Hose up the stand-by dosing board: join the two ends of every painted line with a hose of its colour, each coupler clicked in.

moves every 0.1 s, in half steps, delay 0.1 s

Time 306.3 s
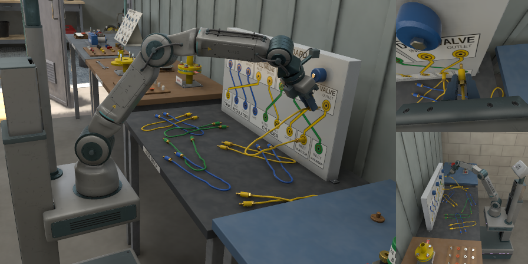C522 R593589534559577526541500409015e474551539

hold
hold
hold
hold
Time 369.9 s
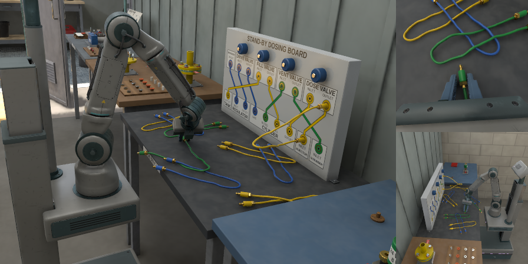C522 R493649599487576563598500520021e445539544

hold
hold
hold
hold
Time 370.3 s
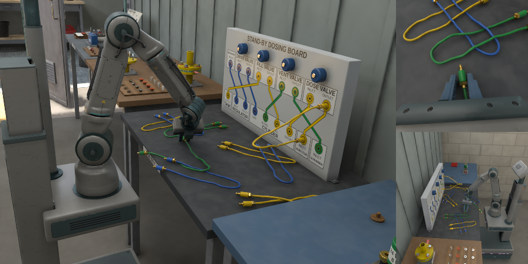C522 R493649599487576563598500520021e445539544

hold
hold
hold
hold
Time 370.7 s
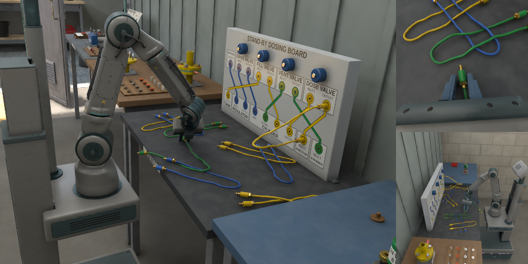C522 R493649599487576563598500520021e445539544

hold
hold
hold
hold
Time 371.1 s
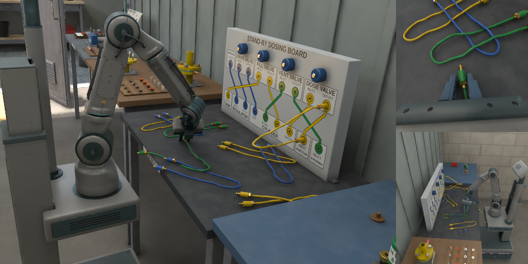C522 R493649599487576563598500520021e445539544

hold
hold
hold
hold
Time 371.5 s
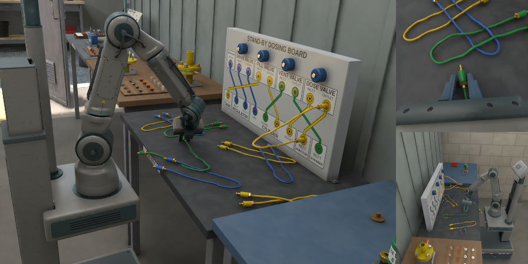C522 R493649599487576563598500520021e445539544

hold
hold
hold
R500500500500500500479
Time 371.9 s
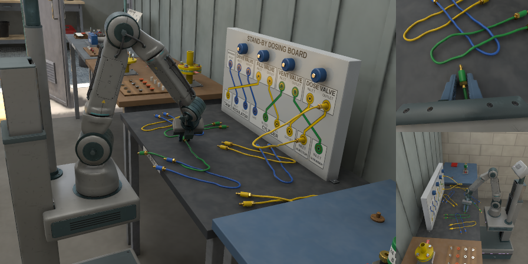C522 R493649599487576563598500520021e445539544

hold
hold
hold
R500492500
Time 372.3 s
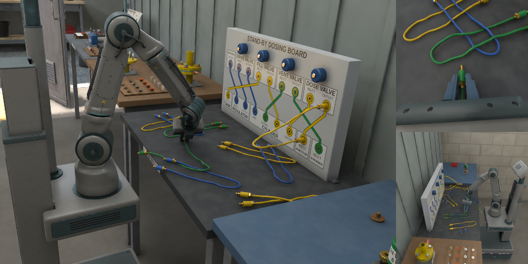C522 R493649599487576563598500520014e445539544

R502460500500508500500
R506424499500518500500
R517406495500528500500
R531408492500532500500
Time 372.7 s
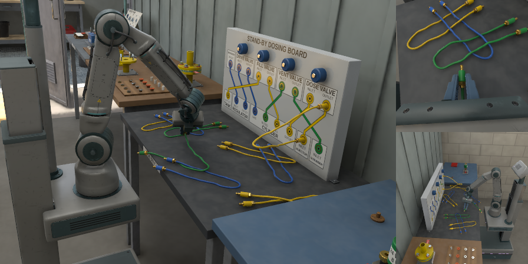C522 R494636599494576564600500509014e433536542

R549424491500536500500
R557436491500538500500
R566448494500540500500
R570452495500540500500
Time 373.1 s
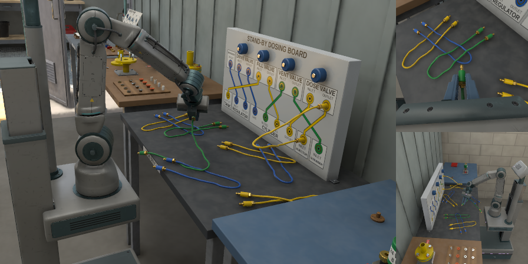C522 R504624597508576564599500487014e425536541

R571454501500538500500
R574456505500538500500
R575458508500538498500
R575462510500538498500
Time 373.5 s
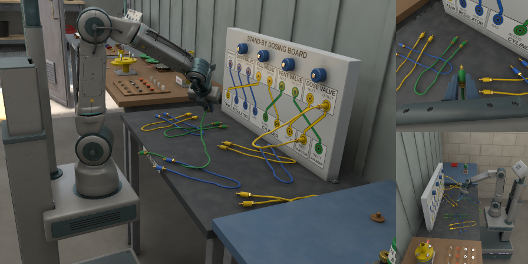C522 R520614597527577559591500458014e426536541

R575470510500540500500
R575480510500540500500
R574494513500540500500
R572508513500538500500
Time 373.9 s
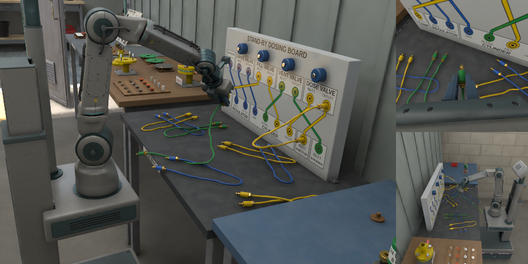C522 R533609599540577550578500438014e430536542

R570526515500538500500
R570540517498538500500
R569552522500538498500
R568558524500536498500
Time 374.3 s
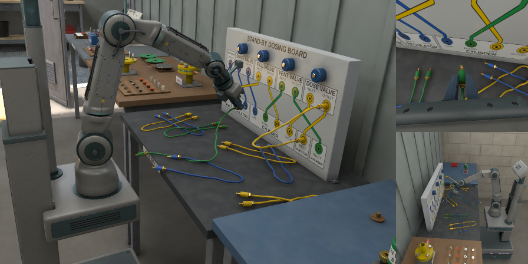C522 R547615602551577538560500420014e441538545

R564562525500532500500
R555556522500524500500
R533536512500514500500
hold
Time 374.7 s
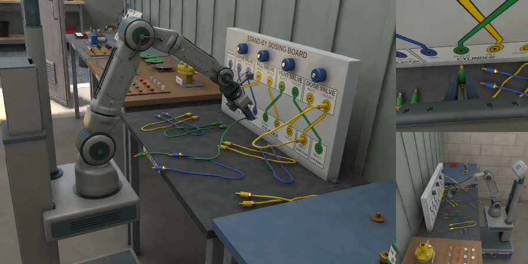C522 R560627607558577528543500410014e453543555

R500498498500502500500
hold
hold
R502500500
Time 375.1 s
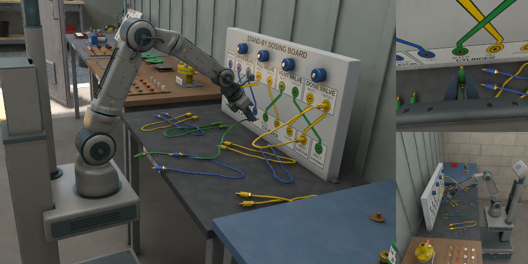C522 R560627607558577527542500409014e454543557

R518498507503498495500
R535496516504498491500
R540498519504498491500
R534500516
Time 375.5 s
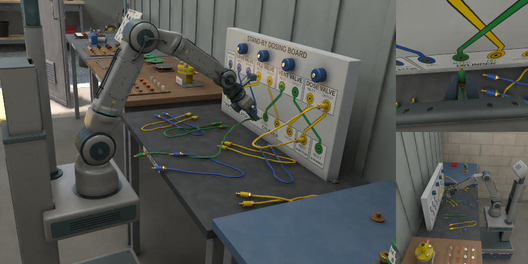C522 R564626609561574529543500410014e457544558

R529498513503500495500
R531500515503500493500
R534500516503500493500
R538500519504500491500
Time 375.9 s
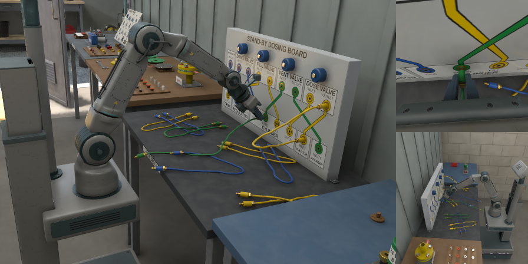C522 R569627611563572530543500410014e461547560

R536500518
R529500513
R509500504502500498500
R493500497498500502500
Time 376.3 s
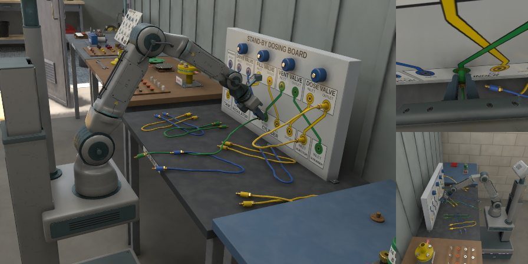C522 R570627612563572530543500410014e462548560

hold
R496500499
R498500500
hold
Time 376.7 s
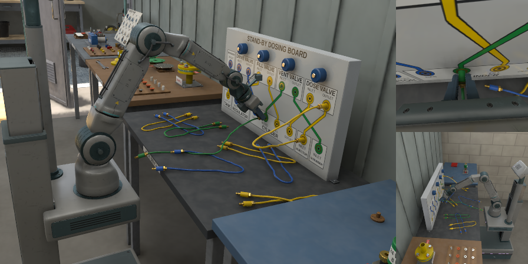C522 R570627612562572530543500410014e462547560

hold
R498500498498500502511
R498500500
hold
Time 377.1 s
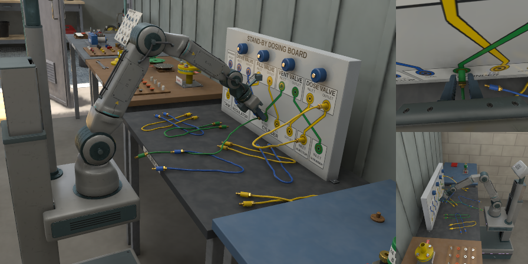C522 R570627612562573529543500410025e462547560

R500500498
R486486490500494500500
R460462481502484500500
R440444473502474500500
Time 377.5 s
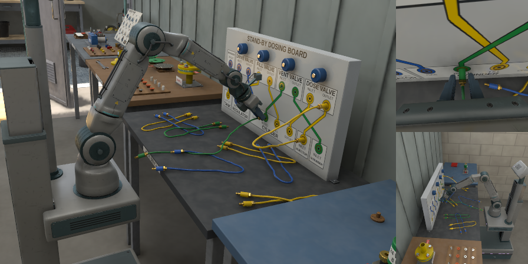C522 R568625611561573531545500411025e461547559

R431444468500466500500
R434456472498460502500
R438464475500458502500
R443472478500458502503
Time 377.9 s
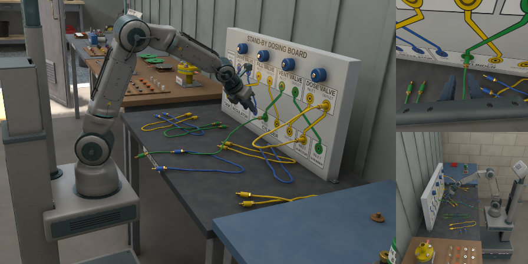C522 R555615605552573544565500424025e452541545

R447476479500458500500
R450480481500458500500
R453486478500458502500
R453492478500458502500
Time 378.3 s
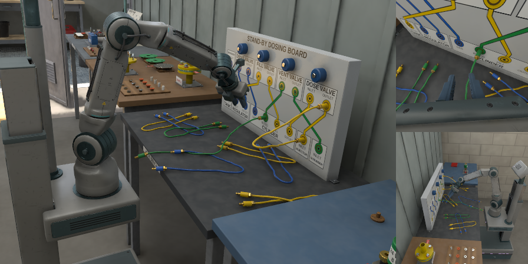C522 R545610601538573557583500445028e446539538

R457498477500458502500
R457502477500458500500
R461506475500458500500
R461510475500458500500
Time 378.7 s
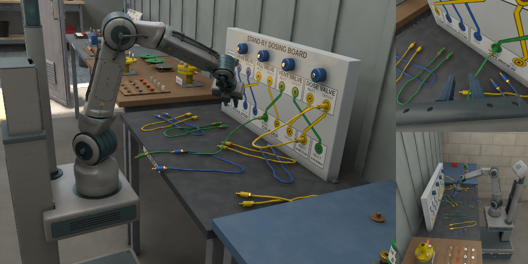C522 R536610597520574565596500471028e444538536

R463516474500458502500
R465520474500458502500
R465522474500460500500
R465524474500460500500
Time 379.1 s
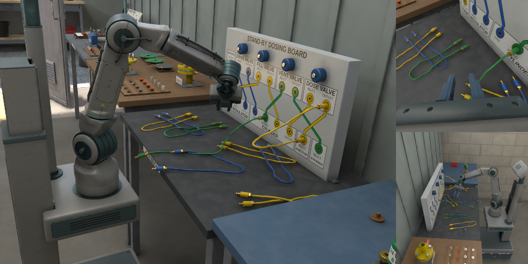C522 R528613591500574568600500500028e448540532

R465526476498460500500
R467526476498458500500e529510491
R467526476500458500500
R465524474500458500500
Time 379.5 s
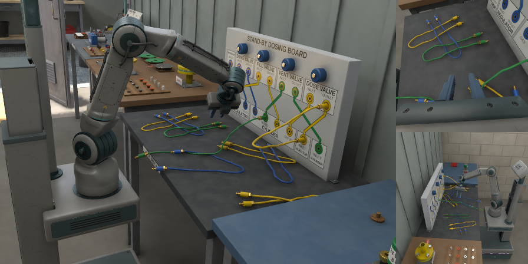C522 R520619586479574564595500531028e454542529

R465522474500460500500
R463520476498460500500
R463518476498458500500
R463516476500458500500
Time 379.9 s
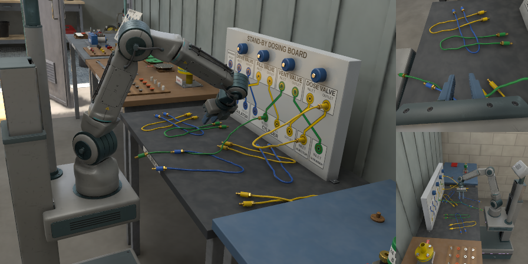C522 R513623581462575555582500557028e458544527

R461514477500460500500
R459514479500460500500
R459512479500458500500
R459510479500458500500
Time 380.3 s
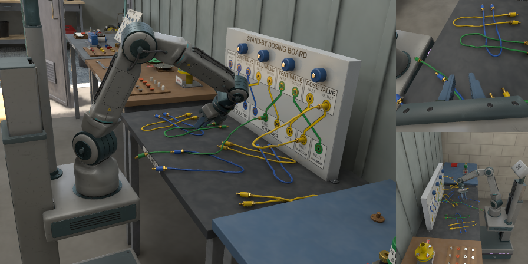C522 R506626577450575544566500575028e460545527

R458508479500460500500
R458508481500460500500
R460512481500458500500
R462518481498458498500
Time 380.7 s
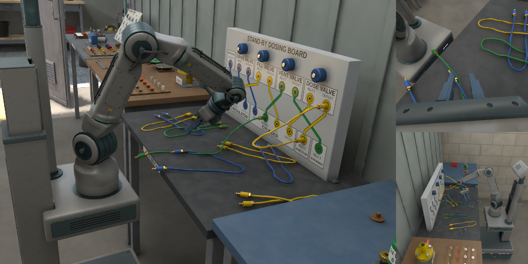C522 R498628573440575528542500591028e460545528

R465524484500460498500
R471536487500460500500
R479552488500460500500
R488550492500468500500
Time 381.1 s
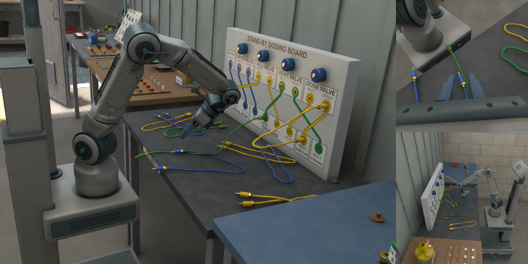C522 R491635570434575507511500599028e464546529

R493526497500482500500
hold
hold
hold
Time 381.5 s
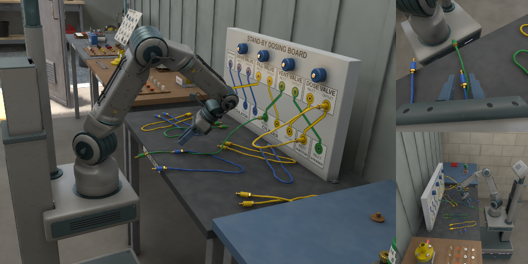C522 R490639569434575502503500600028e466548529

R498518500500502490495
R496534503501502484500
R496540503501500486500
R502536502
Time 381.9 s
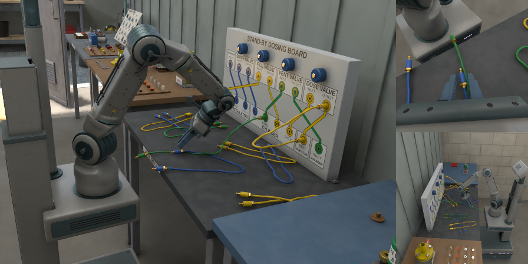C522 R489643570439579502504500600023e465547529

R502526500
R500514500
R500506500
hold
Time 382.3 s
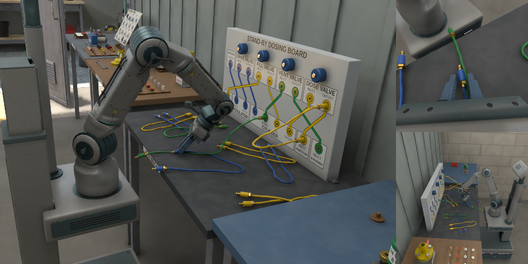C522 R490648570440580502503499600023e467548529

hold
R500498500500500500477
hold
hold
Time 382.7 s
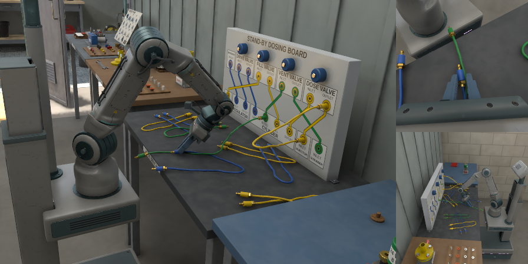C522 R490648570440580502503499600014e467548529

hold
R500500498
R501496492
R499494482
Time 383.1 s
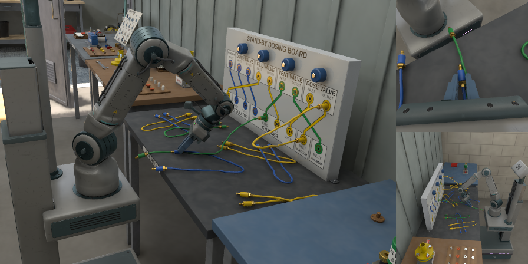C522 R490648569440580502503499600014e467548529

R498496476
R498502476
hold
R501502494
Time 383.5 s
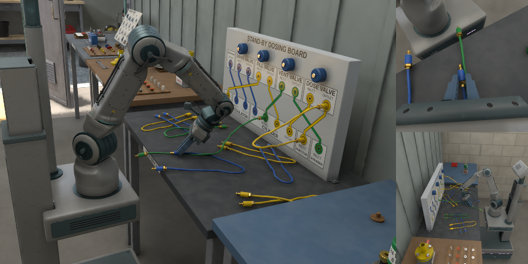C522 R490647565440580503503499600014e465547528

hold
hold
hold
R498460502500502500500
R496420509500506500500
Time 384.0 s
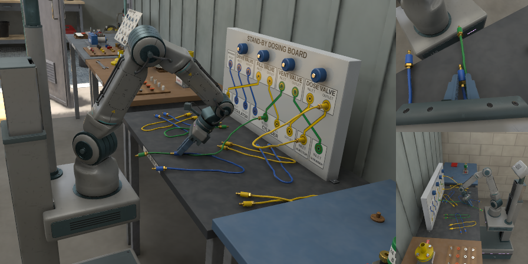C522 R490647565440580503503499600014e465547528

R493398528500514498500
R490406547500524500500
R487418563500532502500
R485428572500538502500
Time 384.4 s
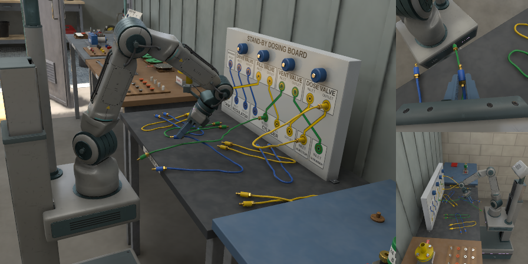C522 R489630570441581508512499599014e453541532

R486438576500540502500
R486440576500542502500
R486442576500542502500
R486440578500540502500
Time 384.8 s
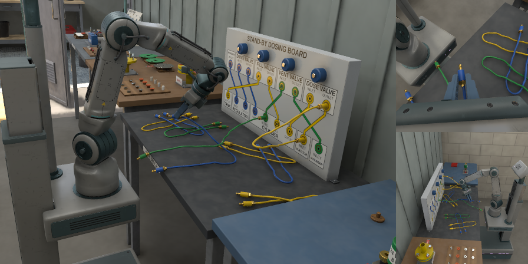C522 R486617585445580524539499592014e444538537

R488442578500540502500
R492442575500540502500
R495440572502540500500
R499440569502540500500
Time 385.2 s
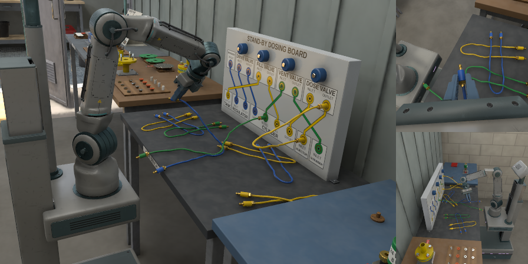C522 R483605600453580538563500578014e434536541

R502440567502542500500
R506440566500542502500
R514440563500540502500
R519440559500540500500
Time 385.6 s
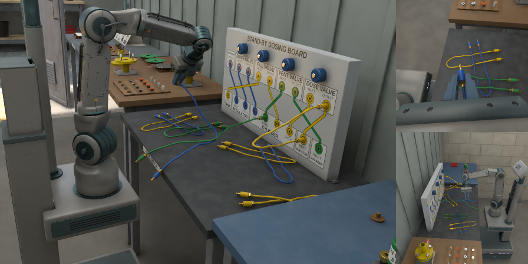C522 R484591616467579551584500554014e426536545

R529440556502540500500
R532440553502540500500
R545440547502540500500
R554442541502542500500
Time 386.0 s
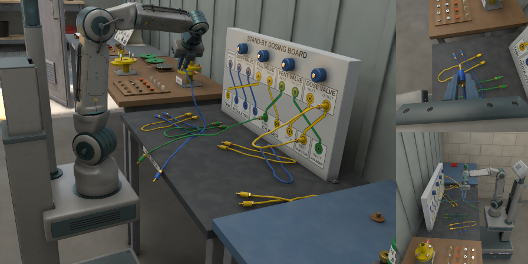C522 R489581625480579558595500532014e425536545

R558452536502542500500
R585468533503546495500
R570488528502542498500
R551500521500540498500
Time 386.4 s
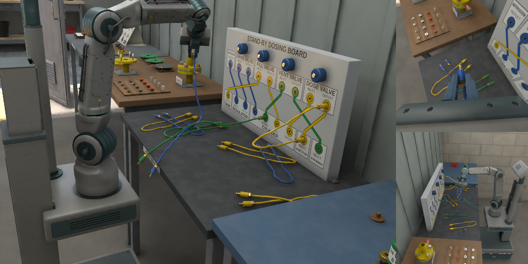C522 R500571633497578562600500504014e431536544

R548520519500540500500
R548532516500540500500
R541542513500540500500
R541552511500540498500
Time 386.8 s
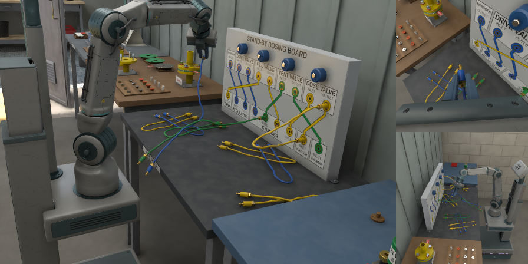C522 R511575637517578560596500473014e436537544

R540564509502540500500
R538572505500542498500
R535580502500542500500
R535584502500542500500
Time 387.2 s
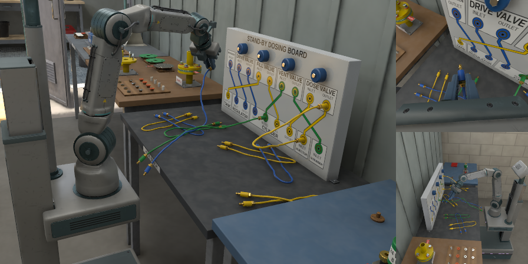C522 R519588639533578553585500447014e438537545

R535588502500540500500
R535588502500540498500
R533588500500542498500e537512526
R535588500502542498500
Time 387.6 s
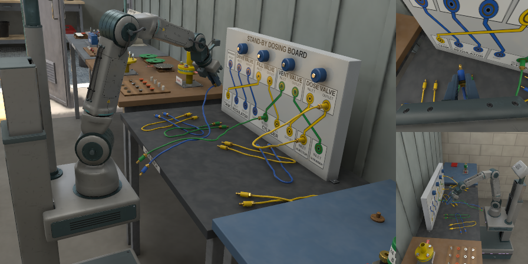C522 R526605639547577543567500426014e445539550

R543586504502540498500
R553580511500536500500
R567562520500526500500
R572540525500516500500
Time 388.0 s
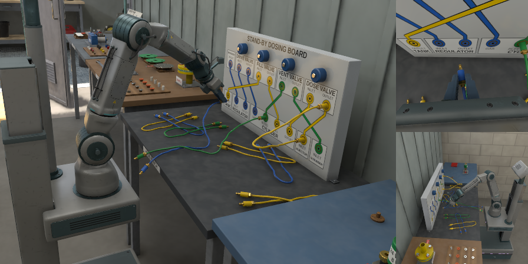C522 R535622640557577529546500411014e455544560

R550518519
hold
R500496500502500498500
hold
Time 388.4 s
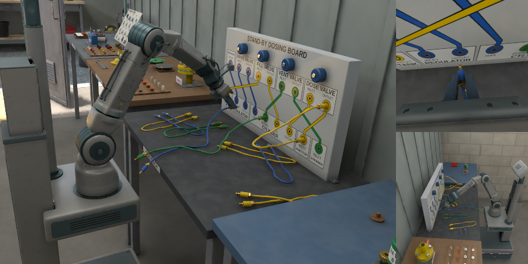C522 R544626644558577527542500409014e460548563

hold
hold
hold
R518498509500508500500
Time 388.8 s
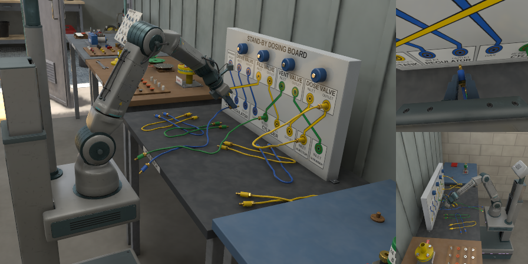C522 R543626644558577527542500409014e460547563

R535496516500512500500
R540498519500510500500
R533498514
R529498513502502498500
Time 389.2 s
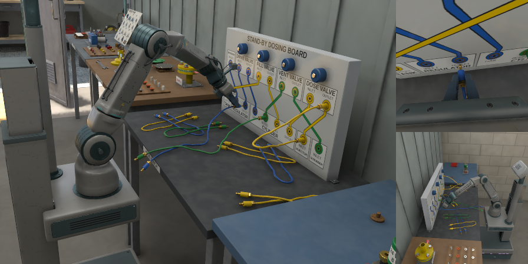C522 R549626646560577524537500407014e463550567

R532500517501500496500
R534502516503500493500
R538502517504500491500
R537500515
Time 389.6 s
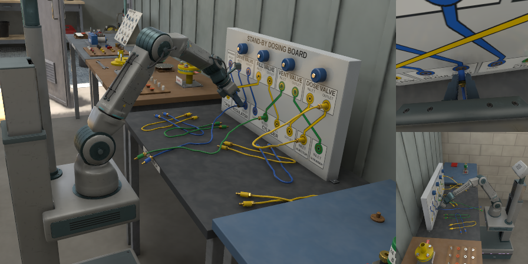C522 R552625648560576523536500407014e466553569

R531500513
R509500502502498498500
R491500496500498502500
R491500496501500504500
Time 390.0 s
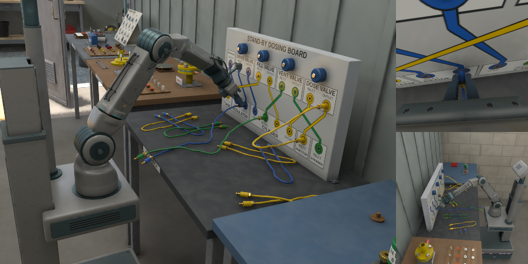C522 R554625649561576523536500407013e467553570

R495500497
R499500496498502502500
R497500496
hold
